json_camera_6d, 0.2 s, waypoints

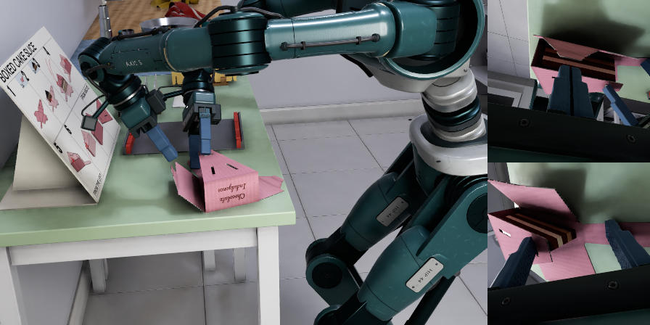R -89 -13 1345, 5 95 -31, -29 31 90, 82. L -136 -18 1208, 52 76 39, -12 -38 92, 1. Base. Camera 555, -4 -92 -39
{"right": {"position": [-0.089, -0.013, 1.345], "rotation": [-0.956, -0.045, -0.289, -0.288, 0.314, 0.905], "gripper": 0.082}, "left": {"position": [-0.136, -0.018, 1.208], "rotation": [-0.845, 0.524, 0.107, -0.121, -0.382, 0.916], "gripper": 0.001}, "base": [0.000, 0.000, 0.000]}

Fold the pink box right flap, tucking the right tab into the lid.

{"right": {"position": [-0.089, -0.006, 1.348], "rotation": [-0.957, -0.036, -0.286, -0.282, 0.324, 0.903], "gripper": 0.083}, "left": {"position": [-0.142, -0.017, 1.209], "rotation": [-0.830, 0.546, 0.115, -0.121, -0.378, 0.918], "gripper": 0.005}, "base": [-0.001, -0.001, 0.000]}
